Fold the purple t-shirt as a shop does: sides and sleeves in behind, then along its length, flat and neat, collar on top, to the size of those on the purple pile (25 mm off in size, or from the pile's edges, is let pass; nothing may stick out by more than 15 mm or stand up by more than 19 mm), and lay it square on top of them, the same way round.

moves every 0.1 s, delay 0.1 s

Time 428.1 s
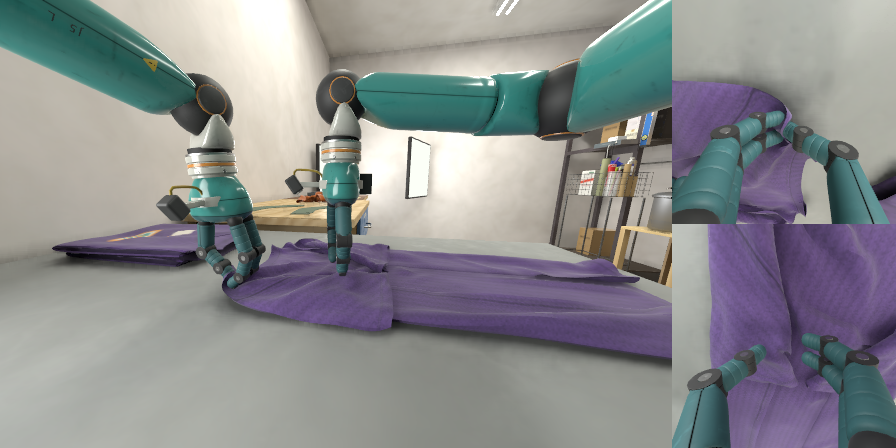C510 R501530336500600500494500600039t500471645i512527647m488527647e576474330 L460534330507600506404505526000t500505642i512493644m488493644e415454269 E472510

R500513500
R500511500
R500507500
hold
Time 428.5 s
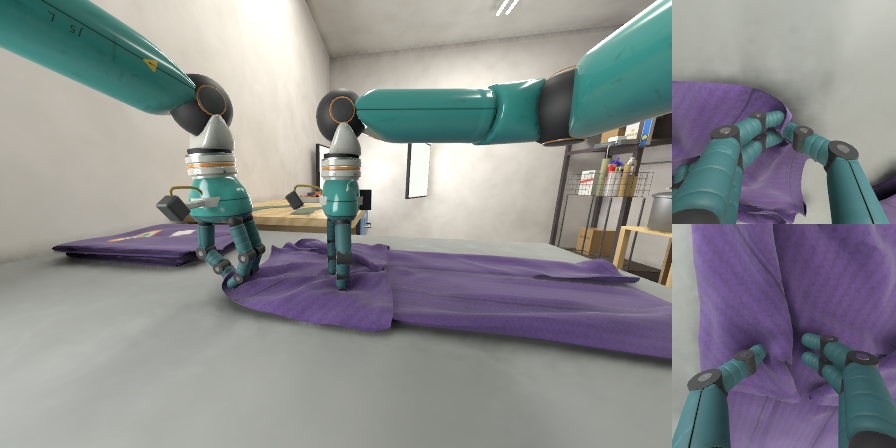C510 R501535336500600500494500600039t500471645i512527647m488527647e576476330 L460534330507600506404505526000t500505642i512493644m488493644e415455269 E472510

hold
Rt500501500i500499500m500499500
Rt500505499i500496499m500496499
Rt500508498i500493498m500493498
Rt500510497i500492498m500492498
Rt500509498i500493499m500493499
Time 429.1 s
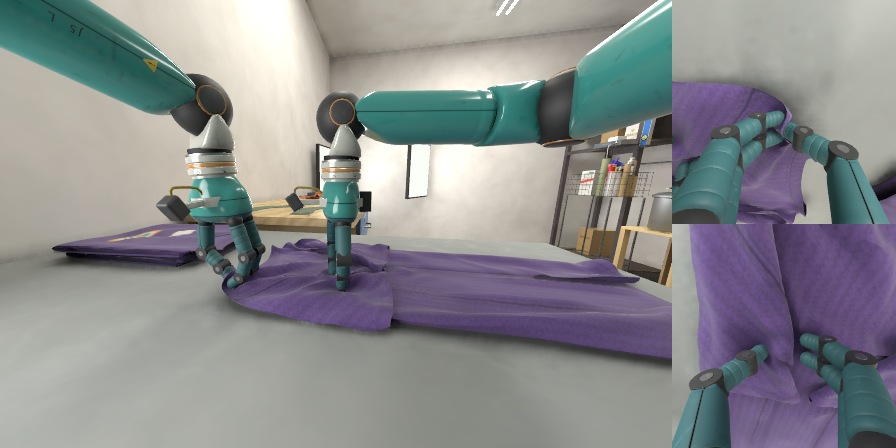C510 R501535336500600500494500600029t500477644i512523646m488523646e576476330 L460534330507600506404505526000t500505642i512493644m488493644e415455269 E472510

Rt500508498i500493499m500494499
Rt500506499i500494499m500494499
hold
Rt500501500i500497500m500497500
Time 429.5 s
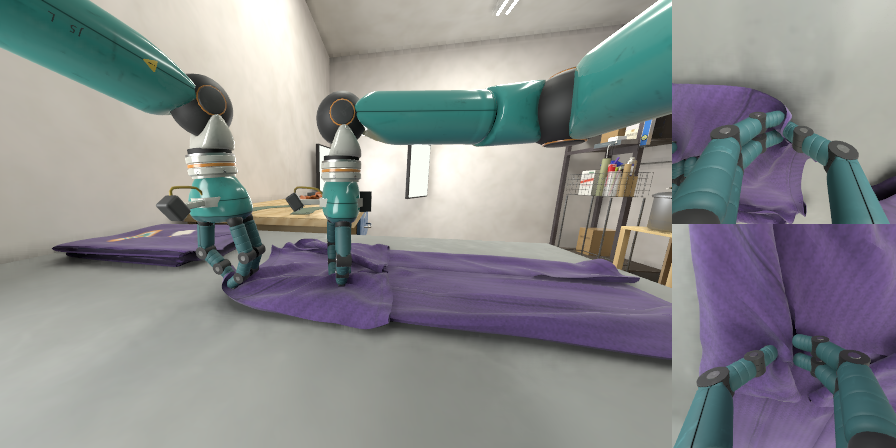C510 R501535336500600500494500600013t500486642i512516644m488516644e576476330 L460534330507600506404505526000t500505642i512493644m488493644e415455269 E472510

Rt500499501i500499501m500499501
Rt500500501
Rt500504499i500496499m500496499
Rt500507498i500494498m500494498
Rt500510496i500491497m500491497
